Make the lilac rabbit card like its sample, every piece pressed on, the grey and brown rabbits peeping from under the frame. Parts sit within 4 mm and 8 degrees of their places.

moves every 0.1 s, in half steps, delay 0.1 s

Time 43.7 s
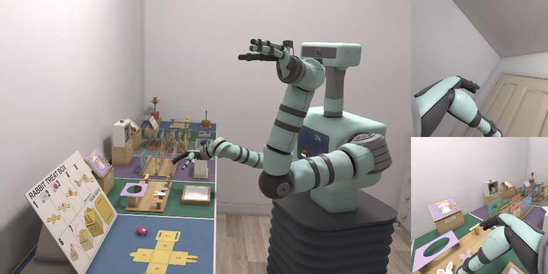C515 R477644656428557461453500588081t513490603i518589604m503590605e586644676 L522511462401491488485533593080t513510603i518411604m503411605e550597491

R502496499
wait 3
R503494498
R503492498
hold
hold
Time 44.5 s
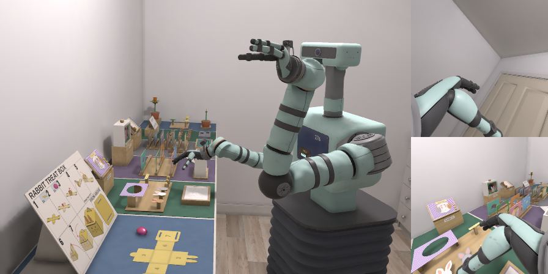C515 R477644656428558462453500588081t513490603i518589604m503590605e585644676 L522511462401491488485533593080t513510603i518411604m503411605e550597491

hold
Rm500498500
Ri498500500m500483498
Ri496500500m500460486
Ri496500500m501452466
Ri497500500m502466461
Rm502486471
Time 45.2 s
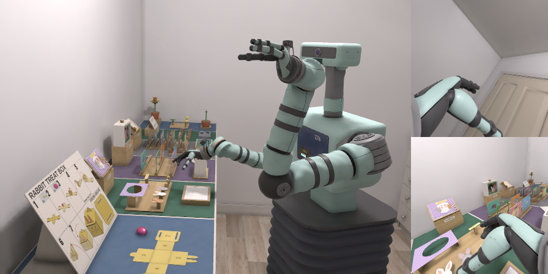C515 R477644656428558462453500588064t513490603i514589604m504544583e585644676 L522511462401491488485533593080t513510603i518411604m503411605e550597491

Rm501497487
hold
Rt500501500i500499500
R499502498501504493500t500506501i500494501
R493508495504510482500t500509499i500489497
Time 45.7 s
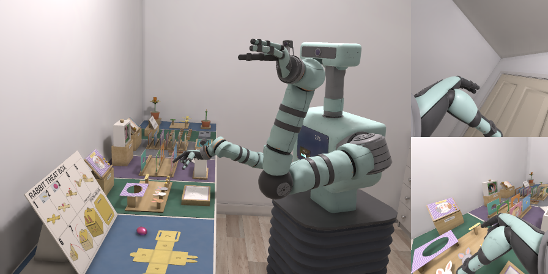C515 R477644656428558462453500588059t513490603i513588604m505537563e584644676 L522511462401491488485533593080t513510603i518411604m503411605e550597491

R487512493506514474500t500512494i500485489
R483514494507516471500t500513488i500487487
R483516494507516471500t500511488i500490490
R484516493508516470500t500510492i500497496
R485514494508518470500t500504496i500497499e434504452
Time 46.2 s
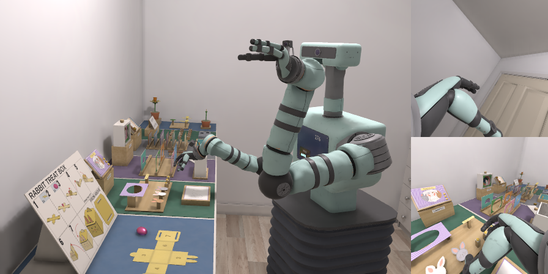C515 R472650655441576475467506594031t513508593i513568592m505537563e568648665 L522511462401491488485533593080t513510603i518411604m503411605e550597491

R485514494508516470500t500503499i500497500
R483514494508516470500t500502499i500499499
R483516494507518471500t500505499i500497499m500500499
R483516494507516471500t500501500i500499500
R483516494508516470500t500501500i500497500
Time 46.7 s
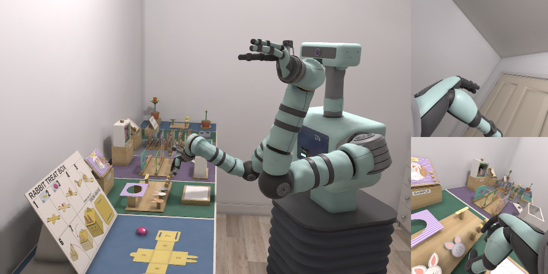C515 R468655654462592488484506599024t513515590i513565591m505537562e552647650 L522511462401491488485533593080t513510603i518411604m503411605e550597491

R484516495508516470500t500498500i500501500
R484516495507516471500t500499500i500501500
R483518494507518471500
R484518495508516473500m500500501
R488524495508512477500
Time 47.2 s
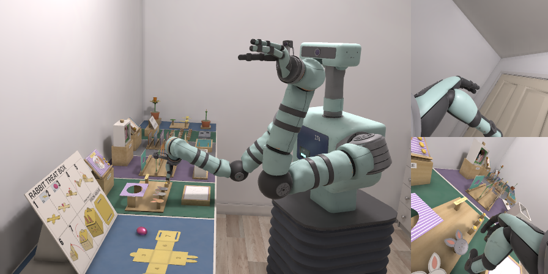C515 R463662653490599498502502600025t513514590i513565591m505537562e537640637 L522511462401491488485533593080t513510603i518411604m503411605e550597491

R494530497505510484500
R497522499502506492500
hold
R503498501
hold
